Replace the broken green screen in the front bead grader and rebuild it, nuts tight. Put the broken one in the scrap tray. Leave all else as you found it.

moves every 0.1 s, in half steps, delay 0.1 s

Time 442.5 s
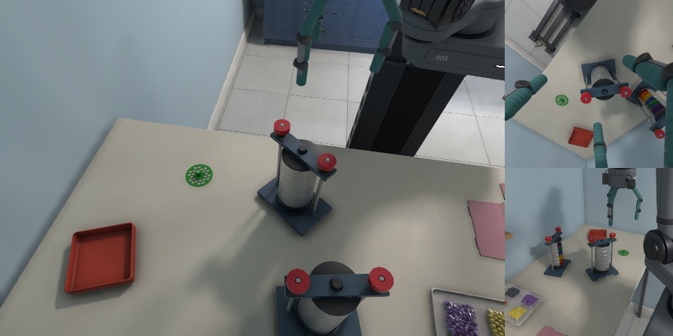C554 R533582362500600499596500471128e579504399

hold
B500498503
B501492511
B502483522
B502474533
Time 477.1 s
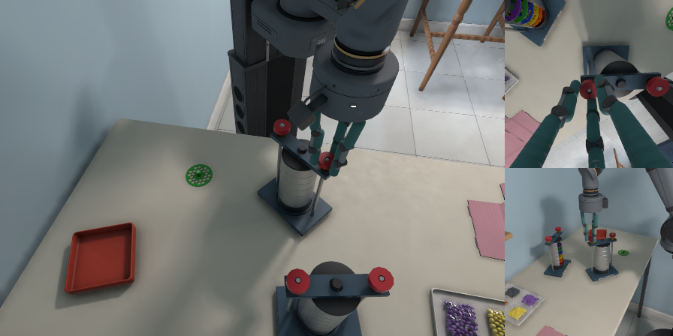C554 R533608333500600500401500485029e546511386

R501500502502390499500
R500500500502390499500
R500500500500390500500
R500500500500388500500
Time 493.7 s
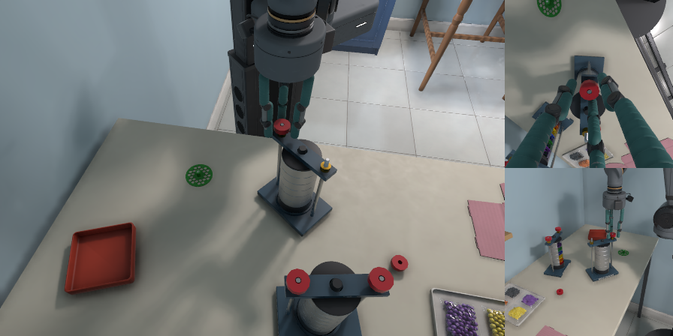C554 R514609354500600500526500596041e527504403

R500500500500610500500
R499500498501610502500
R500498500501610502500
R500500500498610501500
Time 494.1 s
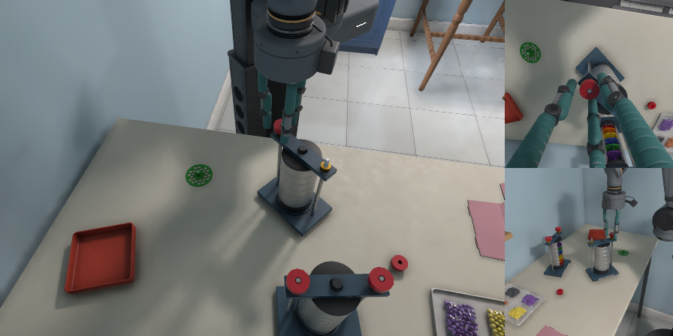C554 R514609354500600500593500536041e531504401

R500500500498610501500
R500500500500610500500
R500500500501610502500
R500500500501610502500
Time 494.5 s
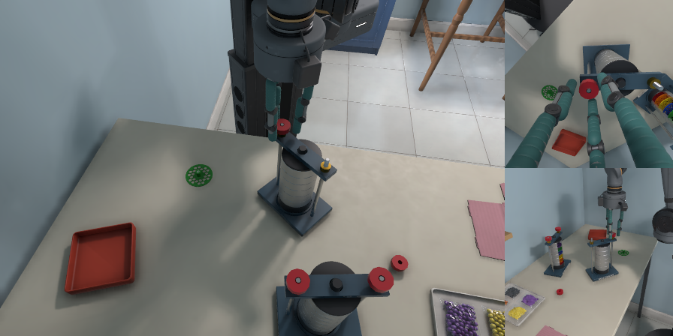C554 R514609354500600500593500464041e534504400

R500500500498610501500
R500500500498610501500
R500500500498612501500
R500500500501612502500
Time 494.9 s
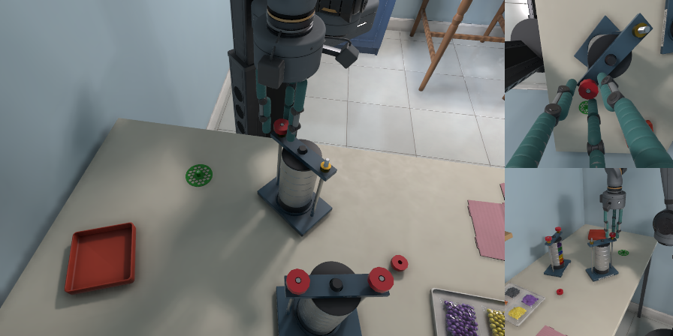C554 R514609354500600500526500403041e537505399

R500500500501610502500
R500500500498610501500
R500500500498610501500
R500500500501610502500
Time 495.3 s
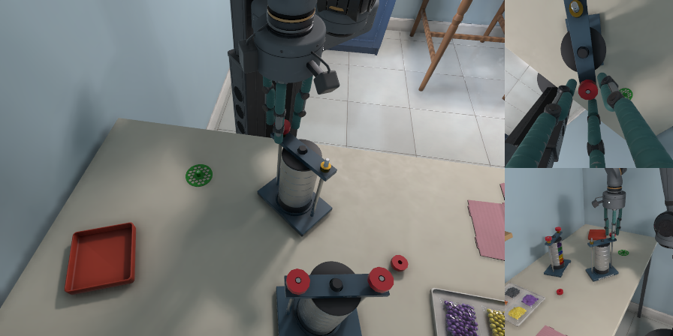C554 R514609354500600500455500411041e539505399

R502500499501610502500
R502500499498610501500
R501500502498610501500
R498500501500610500500
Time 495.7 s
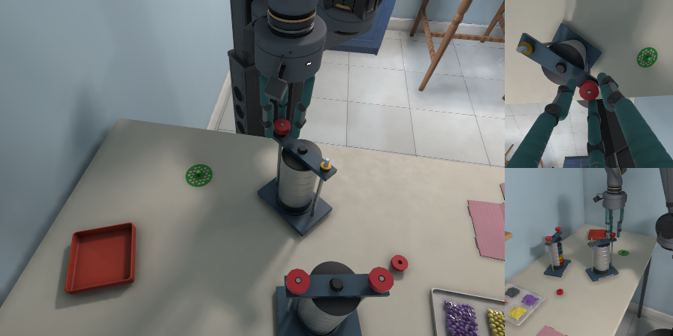C554 R514609354500600500404500473041e540506398

R500500500501610502500
R499500498501608502500
R500500500500594500500
R500500500500574500500
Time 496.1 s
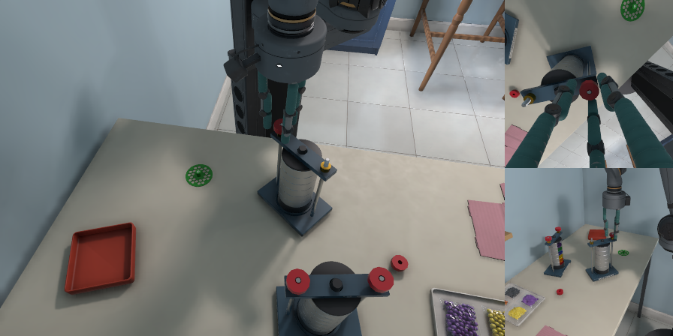C554 R514609354500600500413500549041e541507398

R500500500500542500500
hold
hold
hold
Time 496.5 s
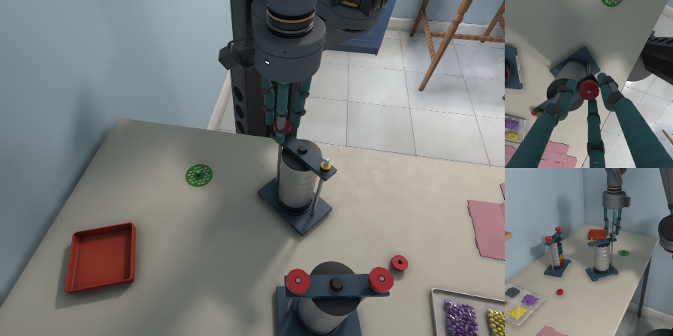C554 R514609354500600500423500564041e542507398

R500500500500498500479
hold
hold
hold
hold
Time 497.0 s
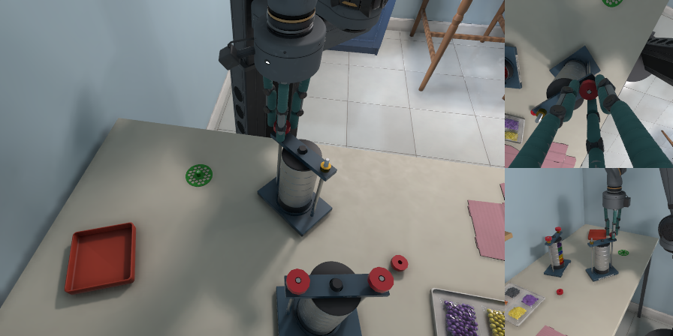C554 R514609354500600500423500564030e542507398

hold
hold
hold
R500500500500484500500
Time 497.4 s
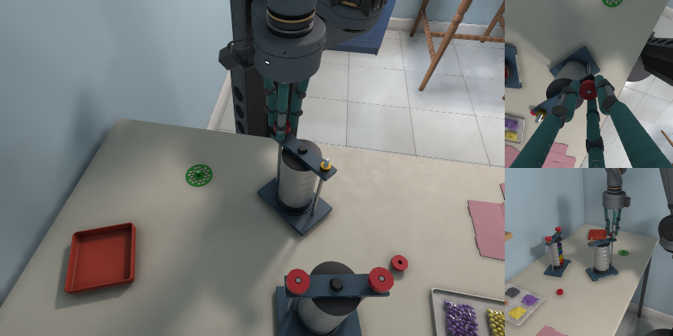C554 R514609354500600500423500564029e541507398

R500500500500454500500
R500500500500426500500
R500500500500404500500
R500500500500394500500
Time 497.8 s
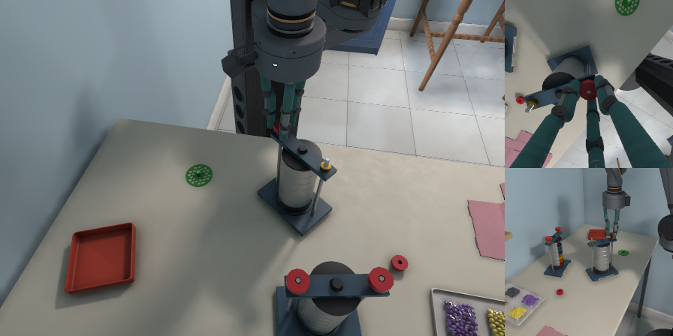C554 R514609354500600500404500528029e541507398

R500500500500390500500
R500500500500388500500
R500500500502388499500
R500500500502390499500
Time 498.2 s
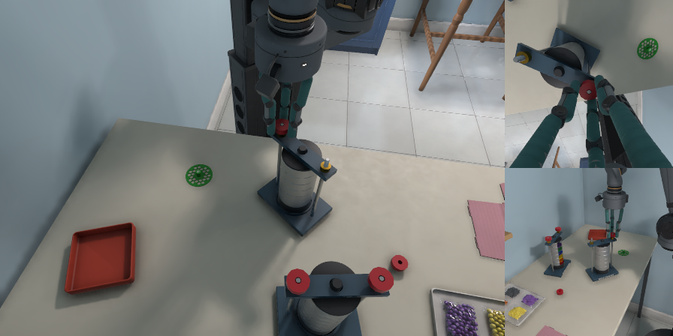C554 R514609354500600500415500447029e540506398

R498500501502390499500
R498500501502390499500
R498500501502388499500
R497500499502388499500
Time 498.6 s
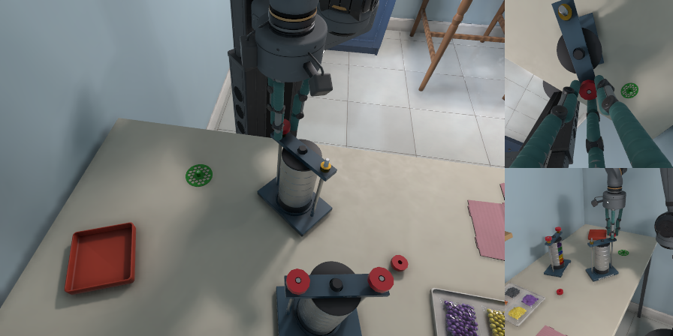C554 R514609354500600499481499402029e539505399

R497500499502390499500
R497500499502390499500
R497500499503390501500
R497500499503388501500
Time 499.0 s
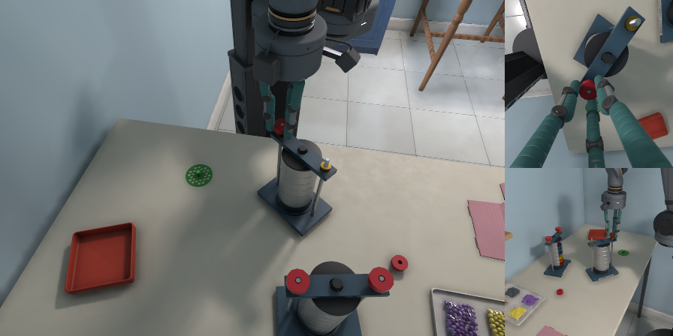C554 R514609354500600499560499420029e536505400

R497500499503388501500
R497500499503388501500
R497500499503390501500
R499500498503390501500
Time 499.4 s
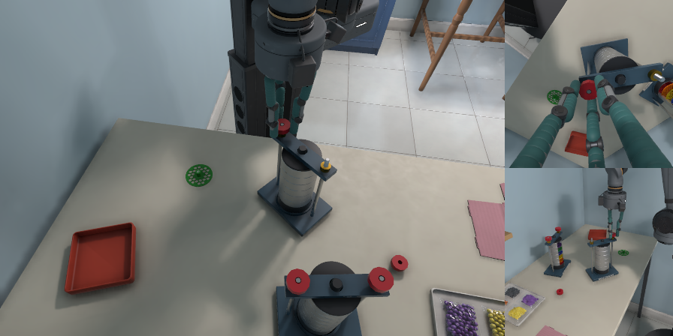C554 R514609354500600499600500491029e534504401

R499500498503390501500
R499500498503390501500
R499500498502390499500
R499500498502388499500
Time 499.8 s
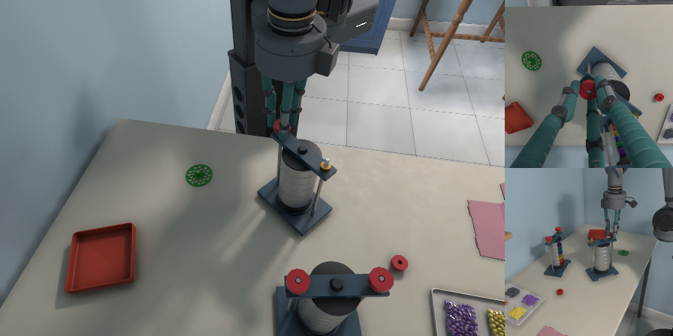C554 R514609354500600500566500575029e530504402

R499500498502388499500
R499500498502390499500
R499500498503390501500
R499500498503388501500
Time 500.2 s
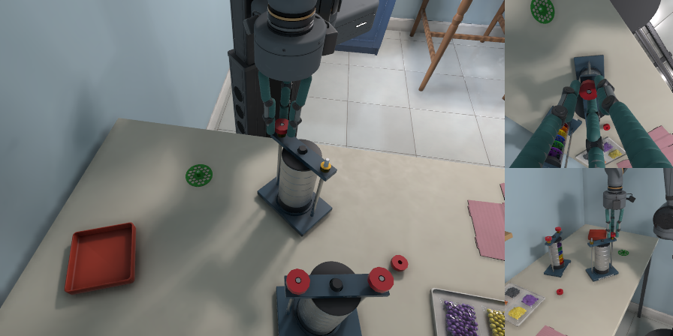C554 R514609354500600500489500599029e526504403

R499500498502390499500
R499500498502398499500
R499500498500412500500
R500500500500438500500
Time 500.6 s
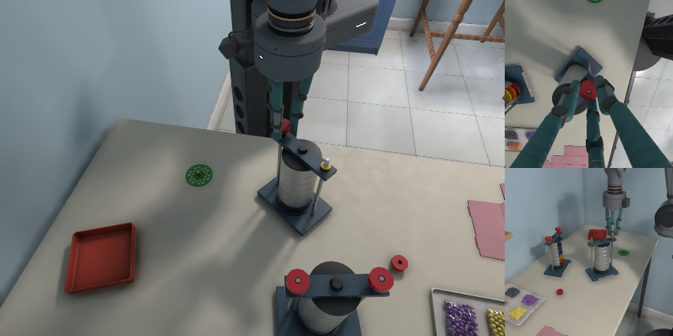C554 R514608354500600500423500564029e522504404

R500500500500472500500
R500500500500494500512
hold
hold
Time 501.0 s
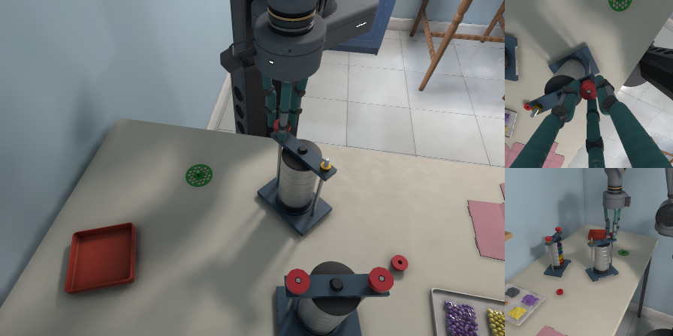C554 R514608354500600500416500554031e521504404

R500500500
hold
hold
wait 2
R500500500500530500500
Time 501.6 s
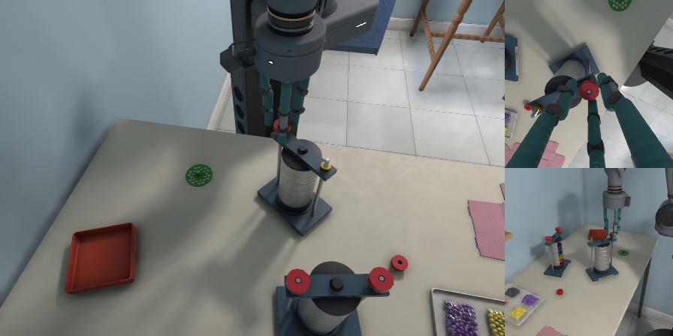C554 R514608354500600500418500557041e521504404

R500500500501564502500
R500500500501588502500
R500500500500604500500
R500500500500610500500
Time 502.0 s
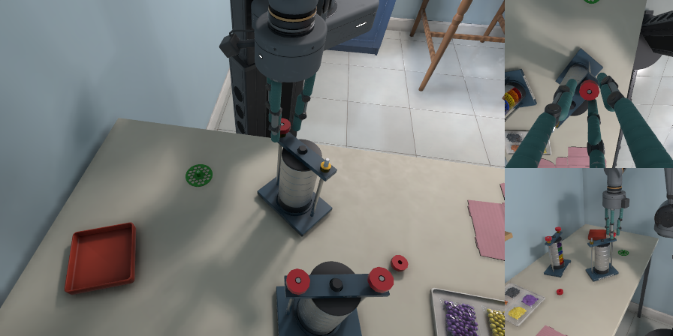C554 R514608354500600500473500596041e524504403

R500500500498612501500
R500500500499610503500
R500500500500610500500
R500500500500610500500
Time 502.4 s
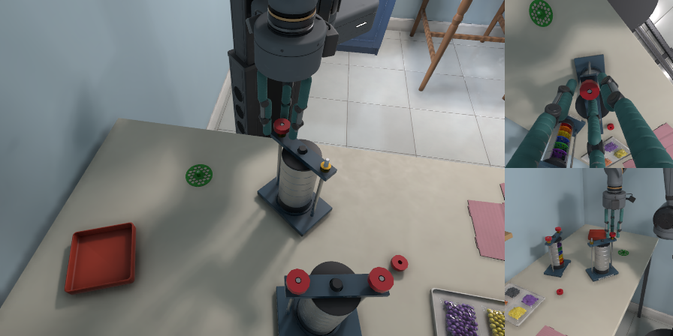C554 R514608354500600500544500590041e528504402

R500500500500610500500
R500500500499610503500
R500500500499612503500
R500500500500610500500
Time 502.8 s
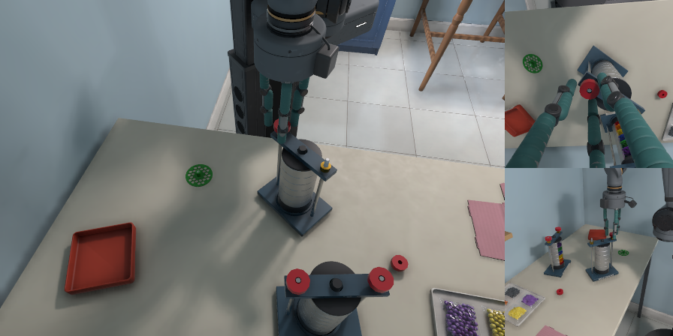C554 R514608354500600500596500527041e532504401

R500500500500610500500
R500500500501610502500
R503498501499610503500
R500500500499610503500
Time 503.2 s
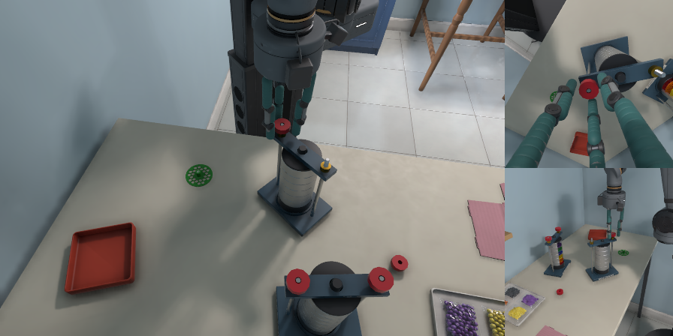C554 R514608354500600500579500439041e535504400

R500500500498610501500
R500500500498612501500
R500500500498610501500
R500500500501610502500
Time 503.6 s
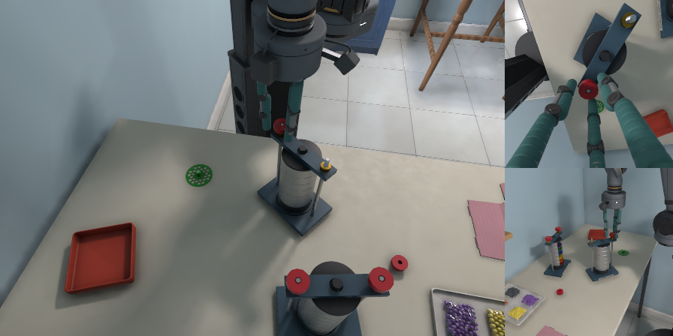C554 R514608354500600500508500400041e537505399

R500500500501610502500
R499500498498610501500
R500500500498610501500
R501500502501612502500
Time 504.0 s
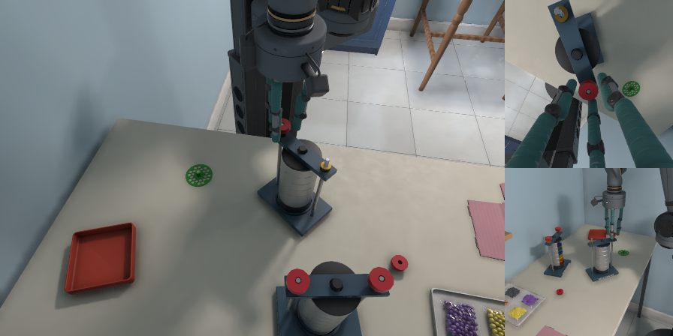C554 R514608354500600500439500421041e539506399

R500500500501610502500
R499500498498610501500
R500500500498610501500
R501500502501610502500
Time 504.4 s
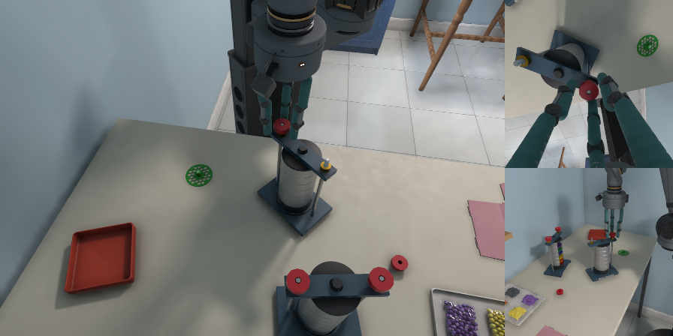C554 R514608354500600500400500492041e541506398

R500500500501608502500
R502500499500596500500
R500500500498576501500
R498500501498544501500
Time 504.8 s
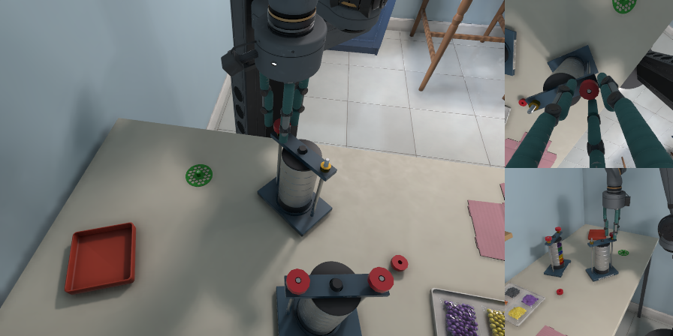C554 R514608354500600500419500559041e542507398

R500500500
R500500500502502499500
hold
hold
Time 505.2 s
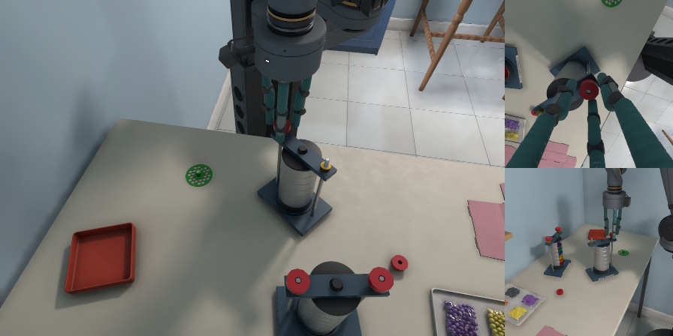C554 R514608354500600501423500564041e542507398

R502500499500500500479
hold
hold
hold
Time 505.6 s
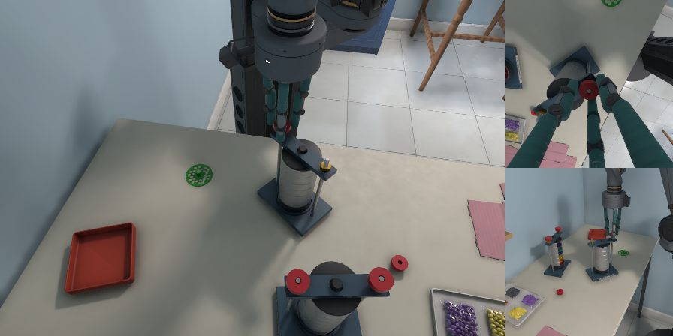C554 R514608354500600501423500564030e542507398

hold
hold
hold
hold
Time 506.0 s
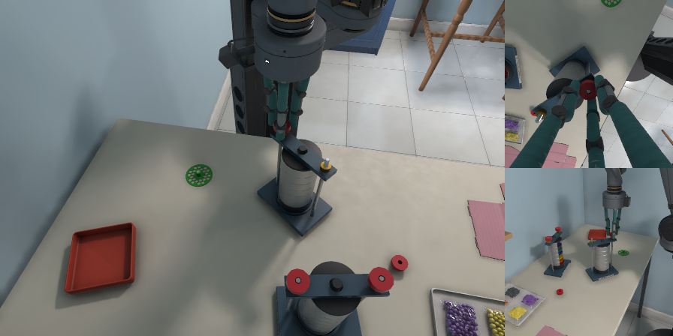C554 R514608354500600501423500564029e542507398

R499500498498494501500
R499500498500468500500
R499500498500438500500
R499498498500412500500
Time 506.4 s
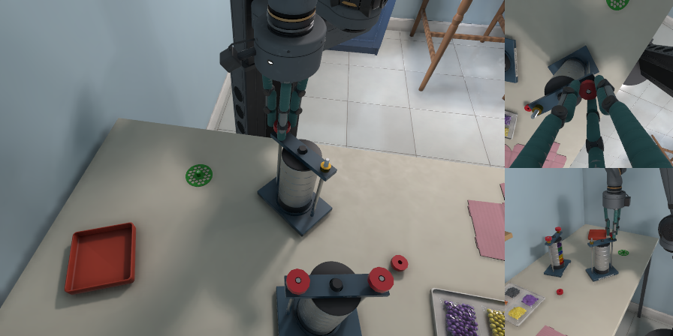C554 R514608354500600501410500544029e541507398

R499498498500398500500
R500498500500390500500
R500498500502390499500
R500498500502390499500
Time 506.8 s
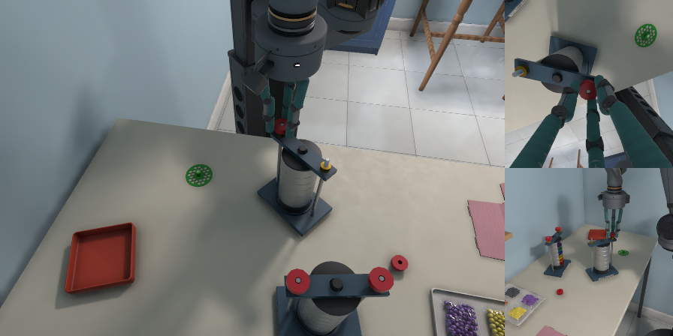C554 R514608354499600500406499467029e541506398

R500498500502388499500
R500498500502388499500
R500498500502388499500
R500498500502388499500
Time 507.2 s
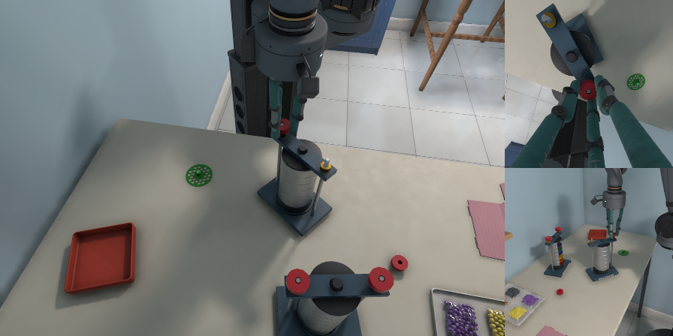C554 R514608354499600499472499404029e539505399

R500498500504390499500
R498498501504390499500
R498498501502390499500
R498498501502390499500
